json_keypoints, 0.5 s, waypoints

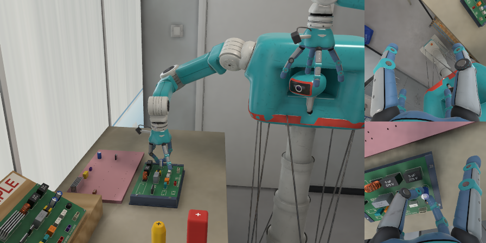R 168 -520 914, -1 3 -100, -58 82 3, 12, tips 0 -13 124, 92 0 112, 0 13 124, -92 0 112. L 349 -56 1304, 0 0 -100, 0 -100 0, 126, tips 0 73 123, 73 0 123, 0 -73 123, -73 0 123. Base. Camera 1305 -225 1512, -92 -17 -35, -19 98 2
{"right": {"points": [169.2, -523.7, 1033.8, 177.2, -532.6, 913.3, 159.0, -506.7, 914.4], "thumb": [0.0, -12.5, 123.8], "index": [92.1, 0.0, 112.2], "middle": [0.0, 12.5, 124.2], "ring": [-92.2, 0.0, 112.2]}, "left": {"points": [349.5, -56.1, 1423.9, 349.4, -129.2, 1303.9, 349.4, 16.9, 1303.9], "thumb": [0.0, 72.7, 123.1], "index": [72.8, 0.0, 123.1], "middle": [0.0, -72.8, 123.1], "ring": [-72.8, 0.0, 123.1]}, "base": [0.0, 0.0, 0.000]}

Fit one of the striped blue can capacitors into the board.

{"right": {"points": [168.9, -523.3, 1028.9, 173.5, -527.1, 908.6, 162.0, -510.8, 909.3], "thumb": [0.0, -7.7, 121.8], "index": [92.5, 0.0, 112.1], "middle": [0.0, 5.2, 120.9], "ring": [-92.5, 0.0, 112.1]}, "left": {"points": [349.1, -56.1, 1423.9, 349.2, -129.1, 1304.0, 349.1, 17.0, 1303.9]}, "base": [0.1, 0.0, 0.000]}
